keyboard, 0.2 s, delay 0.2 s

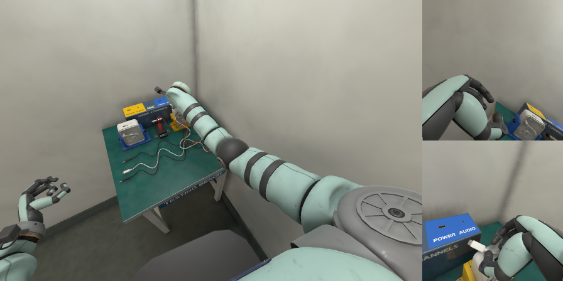R -151 460 596, -46 86 22, 42 0 91, 7, tips 15 25 90, 15 53 92, 6 37 62. L -401 416 185, 39 19 90, 91 4 -41, 12, tips 14 -22 91, 15 -56 92, 5 -36 62. Base. Head -21 45. Camera 1386, 3 77 64, 100 -4 0

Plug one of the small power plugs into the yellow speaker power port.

R> d1 f2 x1
